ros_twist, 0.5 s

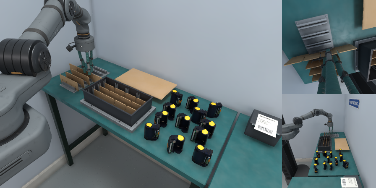R 626 325 70, 0 0 -100, 49 -87 0, 28. Base. Camera -11 -466 613, 68 45 -58, 57 -82 4

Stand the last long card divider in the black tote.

twist: {linear: {x: -0.001, y: 0.000, z: -0.008}, angular: {x: 0.00, y: 0.00, z: 0.00}}
gripper: {position: 0.000}
cmd_vel: {linear: {x: 0.000, y: 0.000}, angular: {z: 0.000}}
